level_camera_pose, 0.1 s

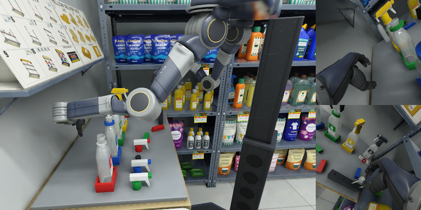R 6 298 1158, 0 100 0, -100 0 -6, 28, tips 15 26 125, 24 69 125, 6 68 125, -10 40 66, -21 39 60. L -370 391 719, -9 94 33, 27 34 -90, 57, tips 15 -11 125, 24 -83 126, 6 -83 126, -10 -40 66, -21 -39 59. Base. Camera 563, 0 36 93, 100 1 0
R502575540500600500400500494028t500500500i500500500m500500500r500500500l500500500 L408598430491594533527534410057t500500500i500500500m500500500r500500500l500500500 B500500500

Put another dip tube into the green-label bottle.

R502576540500600500400500494022t500505500i500496500m500496500r500500501 L408598430491594532527534410057
